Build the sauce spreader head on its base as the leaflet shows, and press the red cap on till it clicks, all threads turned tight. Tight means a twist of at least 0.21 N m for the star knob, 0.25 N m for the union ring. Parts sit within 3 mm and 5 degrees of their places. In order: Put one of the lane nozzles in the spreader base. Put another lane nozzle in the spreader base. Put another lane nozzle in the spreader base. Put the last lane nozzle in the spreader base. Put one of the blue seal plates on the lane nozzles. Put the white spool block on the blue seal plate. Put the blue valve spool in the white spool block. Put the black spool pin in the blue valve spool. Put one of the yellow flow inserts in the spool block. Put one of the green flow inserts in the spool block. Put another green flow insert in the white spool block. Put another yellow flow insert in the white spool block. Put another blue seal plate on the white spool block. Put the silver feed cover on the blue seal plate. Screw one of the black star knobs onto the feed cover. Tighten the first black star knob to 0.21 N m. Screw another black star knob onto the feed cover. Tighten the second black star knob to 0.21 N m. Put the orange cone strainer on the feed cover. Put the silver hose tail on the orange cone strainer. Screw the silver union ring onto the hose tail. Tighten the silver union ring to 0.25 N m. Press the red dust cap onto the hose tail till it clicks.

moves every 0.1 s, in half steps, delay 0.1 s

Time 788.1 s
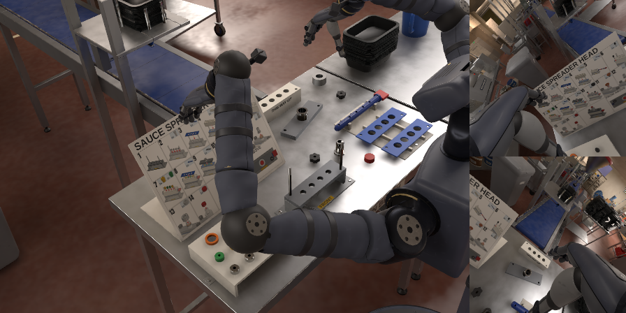C541 R546682567500600500426500567096t515488623i521606624m504606625r487607622l472604602e633669575 L470680485500600500574500432096t515512623i521394624m504394625r487393622l472396602e490676402

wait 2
R499502496496500501500
R494504489491500505500
R489506481486500507500e504500501
R484506474478500510500e506498500
R481506466473502512500e509500501
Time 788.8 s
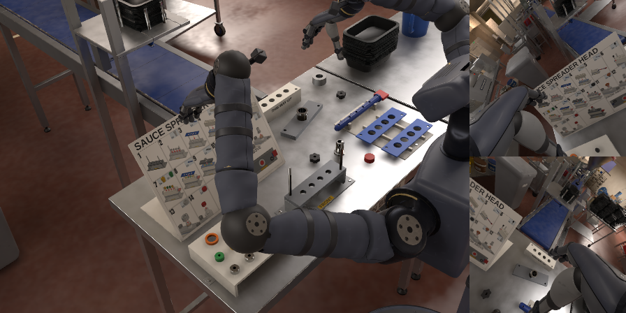C541 R544683564496600492426503567096t515488623i521606624m504606625r487607622l472604602e633669575 L470680485500600500574500432096t515512623i521394624m504394625r487393622l472396602e490676402

R479506461465504515500e510504503
R478502453457504518500e511504502
R476498447449506519500e512506504
R474490441441510519500e512506504
R475482439432514518500e514506503
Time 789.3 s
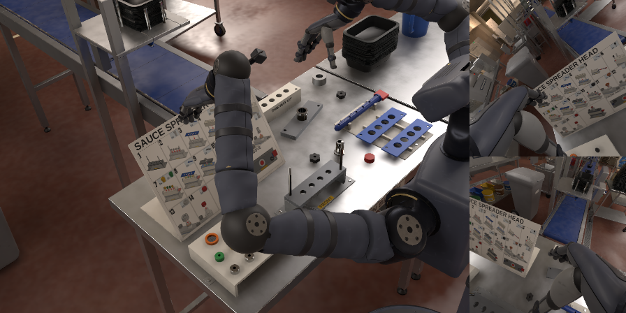C541 R537683550481588456428518567096t515488623i521606624m504606625r487607622l472604602e635670575 L470680485500600500574500432096t515512623i521394624m504394625r487393622l472396602e490676402

R476470441425516517500e517508505
R476458445418520515500e517508505
R477446453409524512500e518508504
R478434468399528509500e521510505
R477424489394530507500e521510505
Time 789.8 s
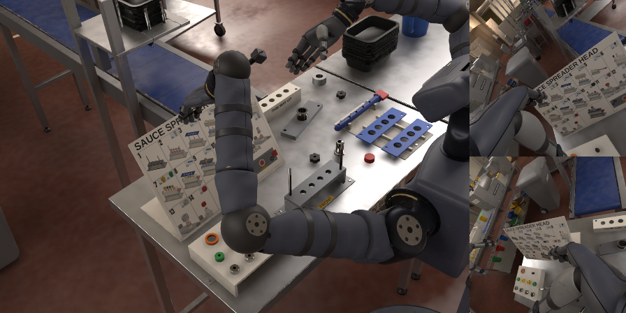C541 R530672535461540417434550555096t515488623i521606624m504606625r487607622l472604602e639671576 L470680485500600500574500432096t515512623i521394624m504394625r487393622l472396602e490676402

R477420513388532503500e521510505
R478420540380534499500e521512505
R479426565375536495500e523512504
R484438589371536492500e522510503
R488452602369532490500e522510503
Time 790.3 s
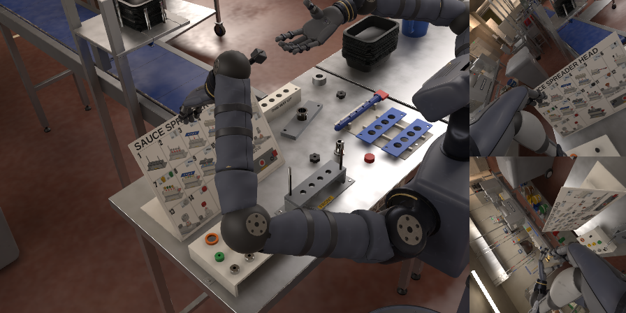C541 R522646545433447447443582491096t515488623i521606624m504606625r487607622l472604602e645674577 L470680485500600500574500432096t515512623i521394624m504394625r487393622l472396602e490676402

R496468606367528491500e520508501
R502482599366524489500
R507494585368518489500
R512506568369512490500
R516518560369510492500
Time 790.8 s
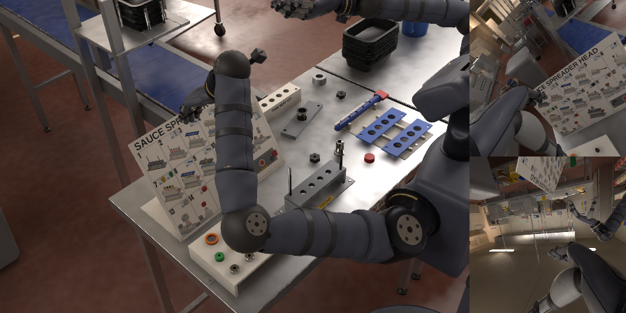C541 R522640574425448540440530426096t515488623i521606624m504606625r487607622l472604602e650675577 L470680485500600500574500432096t515512623i521394624m504394625r487393622l472396602e490676402

R521536565370516494500
R529558579372526494500
R541578589378534493500e520512501
R550592590393542492500e522512501
R559600581407546489500
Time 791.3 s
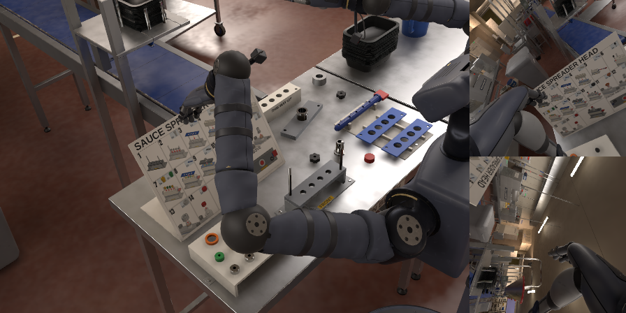C541 R530658596439527574424453455096t515488623i521606624m504606625r487607622l472604602e654676577 L470680485500600500574500432096t515512623i521394624m504394625r487393622l472396602e490676402

R564602564415546488500
R567598548421544488500
R567594533429542486500
R567586520435540485500
R565578508441538485500
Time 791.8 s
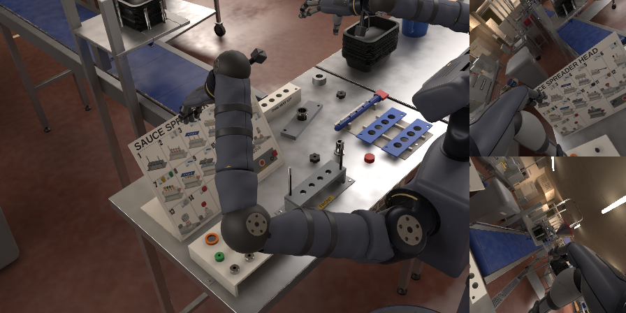C541 R549687609472582550415455527096t515488623i521606624m504606625r487607622l472604602e660681578 L470680485500600500574500432096t515512623i521394624m504394625r487393622l472396602e490676402

R561570499450534486500
R555560493457530486500
R549550488461526487500
R543540489465522487500
R536532489472520489500
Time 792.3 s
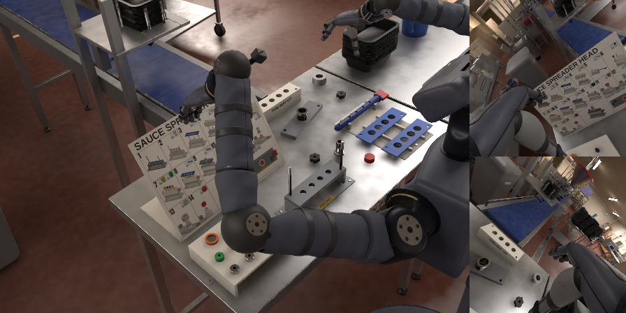C541 R564703607491598518424481562096t515488623i521606624m504606625r487607622l472604602e664685578 L470680485500600500574500432096t515512623i521394624m504394625r487393622l472396602e490676402

R530524489479516490500
R522518490485510493500
R514510493490506495500
hold
R502500499
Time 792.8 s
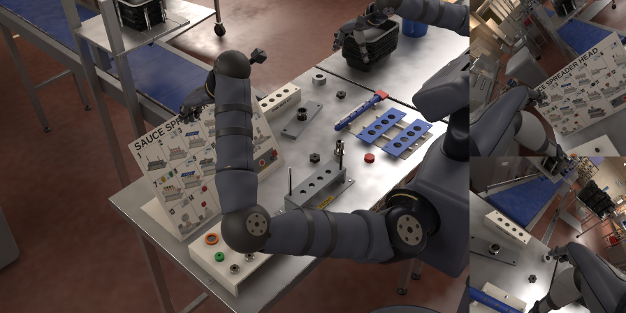C541 R572709603500600500432500574096t515488623i521606624m504606625r487607622l472604602e665686578 L470680485500600500574500432096t515512623i521394624m504394625r487393622l472396602e490676402

R500500500
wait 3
Li501500500r500508501l500501501
Li502500500m501500500r500538496l502520507
Li502500500m502500500r502562471l505552498
Lr502552451l507562471
Lr503525452l505539452
Lr501504474l502512463
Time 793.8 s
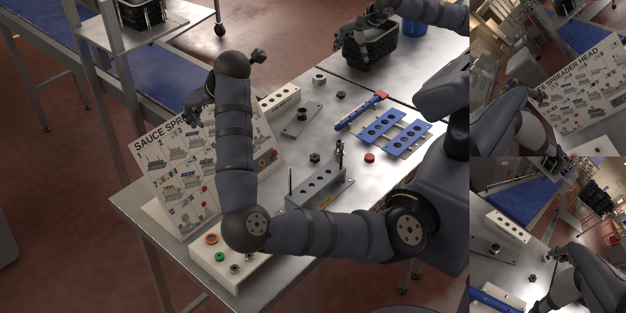C541 R572709604500600500432500574096t515488623i521606624m504606625r487607622l472604602e665686578 L470680485500600500574500432096t515512623i523395624m506394625r489456593l477450599e490676402

Ll500499484
Lr500500498
Lr500500499l501500498
Ri501500500r500492501l500498501 Ll500500498
Ri502500500m501500500r500462496l502480507
Ri502500500m502500500r502438471l505449498
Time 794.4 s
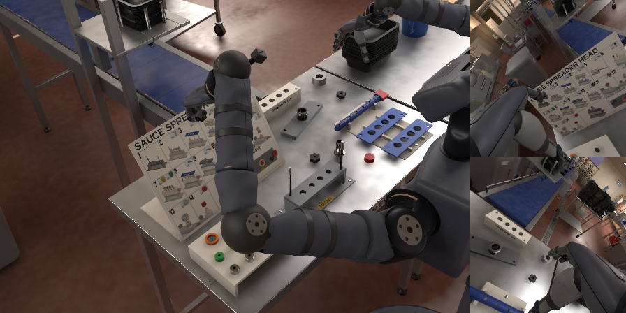C541 R572709604500600500432500574096t515488623i521606624m504606625r488605622l472604603e665686578 L470680485500600500574500432096t515512623i523394624m506394625r490460566l479461560e490676402

Rm502500500r502448450l507439471
Rr503476452l505460452
Rr501496474l502487463
Rl500501483
Rr500500498l500501496
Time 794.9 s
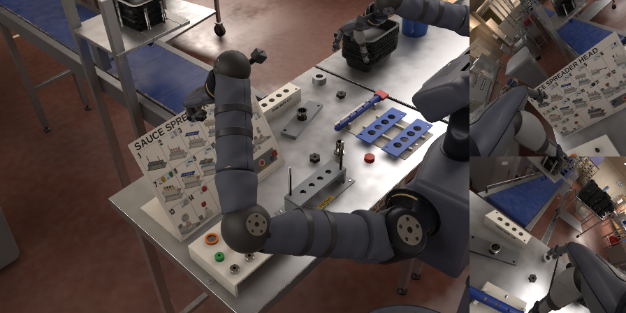C541 R572709604500600500432500574096t515488623i523606624m506606625r490540569l479538565e665686578 L470680485500600500574500432096t515512623i523394624m506394625r490460566l478461559e490676402

Rt500508501i500489501m500492500r500500499l500501498 L499510496t500492501i500511501m500508500
Rt500512501i500485501m500488500 L497530492500504500500t500488501i500515501m500512500
Rt500513501i501487500m500488500 L495556485500506500500t500487501i501513500m500512500
Rt500512500i501489500m500488500 L492578479500508500500t500488500i501511500m500512500
Rt500513500i500488500m500488500 L491590476500510500500t500487500i500512500m500512500
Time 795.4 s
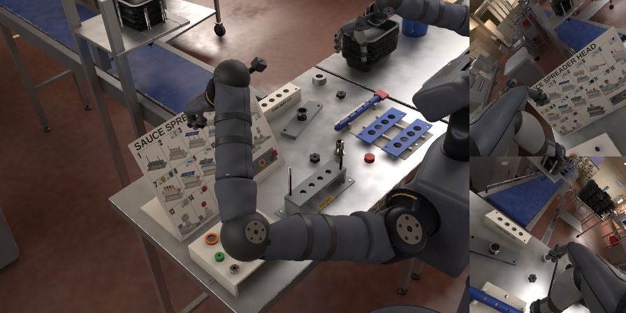C541 R572709604500600500432500574079t515499624i523591625m506595625r490540566l478539560e665686578 L470686484500600500572500431079t515501624i523409625m506405625r490460566l478461559e489681399

Rt500512500i500488500m500488500 L490594474500512500500t500488500i500512500m500512500
Rt500512500i500488500m500488500 L490596474500510500500t500488500i500512500m500512500e508550446
Rt500510500i500495500m500489500 L491596476500510500500t500490500i500505500m500511500e513542448
Rt500502500i500496500m500495500 L491596476502510499500t500498500i500504500m500505500
Rt500502500m500496500 L489598474502510499500t500498500m500504500
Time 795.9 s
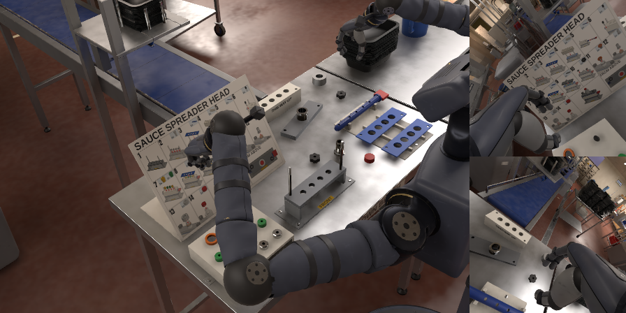C541 R572709604500600500432500574042t515518624i524574625m506576625r490540566l478539560e665686578 L467711477500600500565500424042t515482624i524426625m506424625r490460566l478461559e490694385

Rm500499500 L489596474500510500500
Rt501511498i499495499m500494498r500500498l501500498 L491594476500510500500t501489498i499506499m500506498r500500498l501500499
R500500500t500503500i500498500m500498500r500500499l501500500 L493584481500508500500t500498500i500502500m500501500r500500499l501500500
Rt500509498i500495499m500495499r500500498l501500499 L495566487500506500500i500499500m500499500
Rt499497501i500503501m500502501r500500501l500500501 L498542494t499503501r500500501
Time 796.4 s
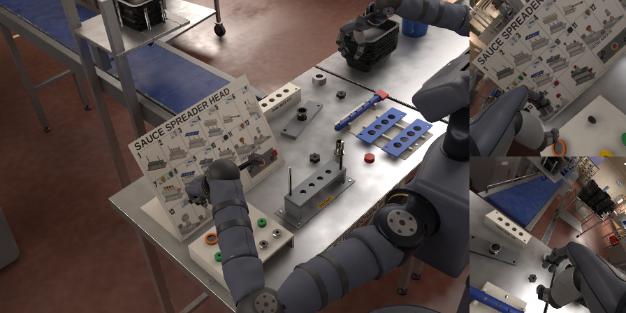C541 R572709603500600500432500574031t516524624i523570625m506570624r490540565l479539559e665686578 L465735471500600500559500419031t516476624i523431625m506430624r490460565l479461559e495704374

L499518498
hold
Ri500501500
hold
B496500505
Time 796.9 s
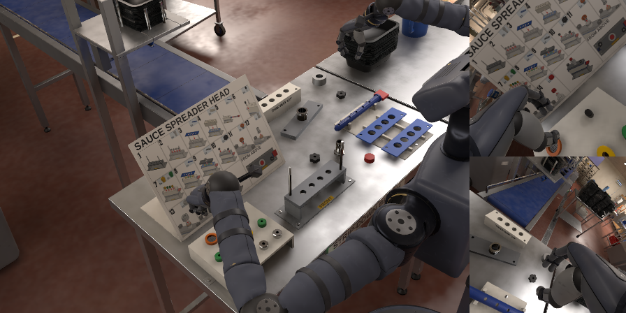C541 R572709604500600500432500574035t515522625i523572626m506572625r490540566l479539560e665686578 L464742470500600500557500418036t515479625i524428625m506428625r490460566l479461559e496706373

B484500519
R501498497 L501498496 B469499537
R505494490 B460498549
L506494487 B461498548
R501496496 B470499534
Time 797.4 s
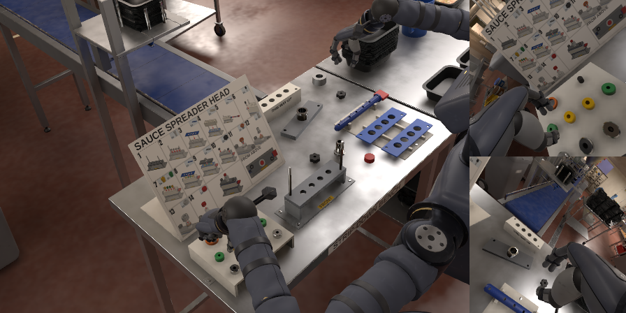C541 R565709589500600500424500565035t515522625i523572626m506572625r490540566l479539560e661686575 L473742444500600500566500425036t515479625i524428625m506428625r490460566l479461559e512706355

B486500514
R495510515 L495504515
R496508512
hold
hold
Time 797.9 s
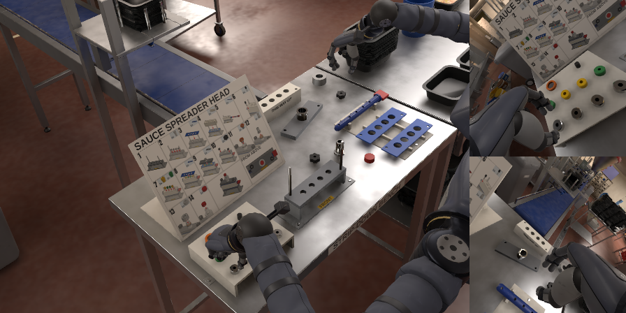C541 R563710584500600500422500562035t515522625i523572626m506572625r490540566l479539560e660686572 L477742436500600500569500428036t515479625i524428625m506428625r490460566l479461559e524706343

hold
hold
hold
hold
hold
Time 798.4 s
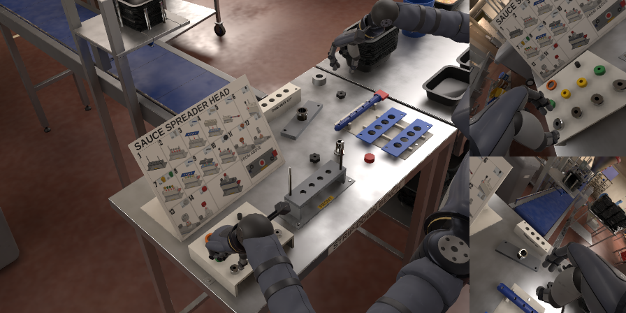C541 R563710584500600500422500562035t515522625i523572626m506572625r490540566l479539560e660686572 L477742435500600500569500428036t515479625i524428625m506428625r490460566l479461559e524706343

L501508497
L501516497
L501524497
L501528497
L501526497
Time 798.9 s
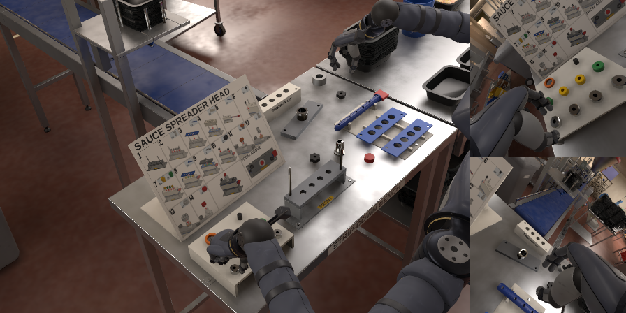C541 R563709584500600500422500562035t515522625i523572626m506572625r490540566l479539560e660686573 L478746435500600500569500428036t515479625i524428625m506428625r490460566l479461559e524707343

L500520500
L500512500
hold
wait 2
Lt500494500i500504500m500504500
hold
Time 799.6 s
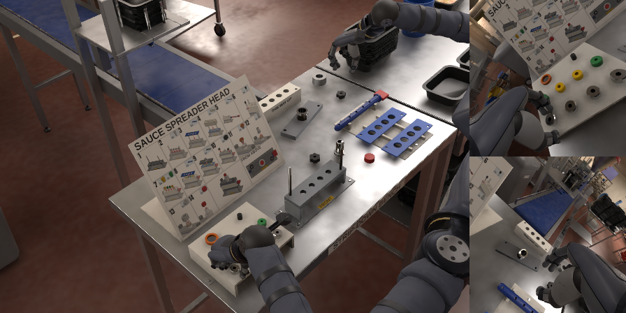C541 R563709583500600500422500562035t515522625i523572626m506572625r490540566l479539560e660686572 L478750435500600500569500428036t515479625i524428625m506428625r490460566l479461559e525707342

Lt500494500i500504500m500504500
Lt500495500i500504500m500504500
Lt500495500i500504500m500504500
Lt500495500i500505500m501504500
Lt500495500i500505500m501504500
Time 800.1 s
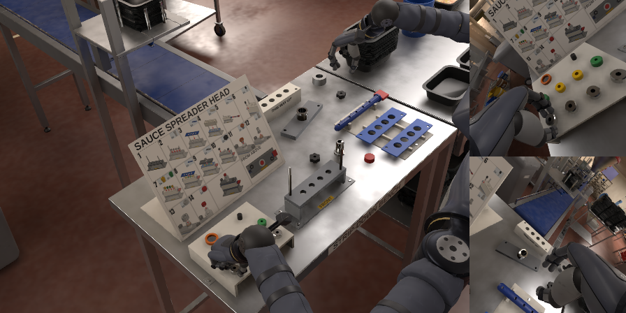C541 R563709583500600500422500562035t515522625i523572626m506572625r490540566l479539560e660686572 L478750435500600500569500428021t515470625i524434625m506434625r490460566l479461559e525707342

Lt500497499i500501500m500501500
L500500500t501492497i499503499m499502499r500500498l500500499
Lt501486496i499505498m499505498r500500497l500500497
L500486500t501485495i499507497m500506497r500500497l501500497
L500464500i499508498m500507498r500500497
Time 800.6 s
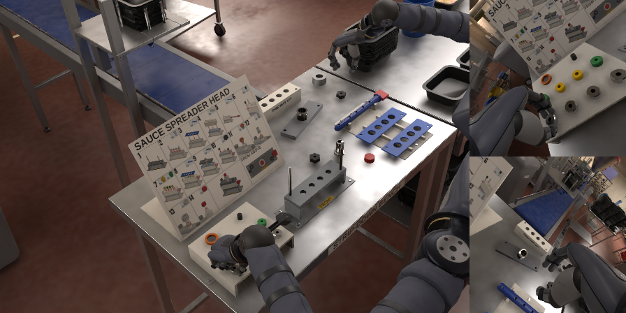C541 R563709583500600500422500562035t515522625i523572626m506572625r490540566l479539560e660686573 L478750434500600500569500428017t515468624i524435626m506436625r490460564l479461558e525707342

L508440510r500500497l501499497
L522424526500502500500m500507498r500500497
L538426546500504500500m500507497r500500497l500500498
L553440564500504500500r500500497l500500498
L562454575500504500500e462464554
